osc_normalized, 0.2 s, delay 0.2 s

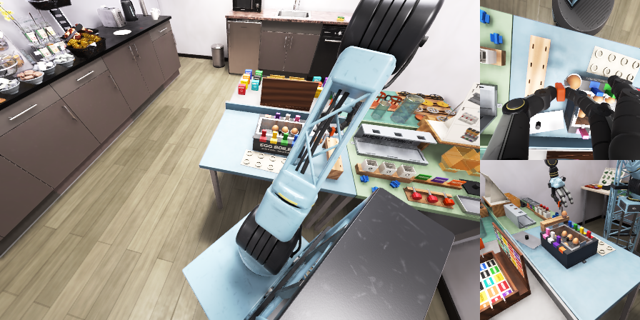R 213 -644 1008, -1 17 -99, 71 69 11, 10, tips 0 -17 176, 30 96 176, 0 16 178, -30 94 177. Camera -2 153 1584, 48 -41 -77, -65 -76 0

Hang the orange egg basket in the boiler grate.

[0.334, 0.034, 0.081, 0.010, 0.005, 0.315, 1.00, 0.000, 0.000, 0.000, 0.000, 0.000, 0.000, 0.000, 0.000, 0.000, 0.000, 0.000, 0.000]
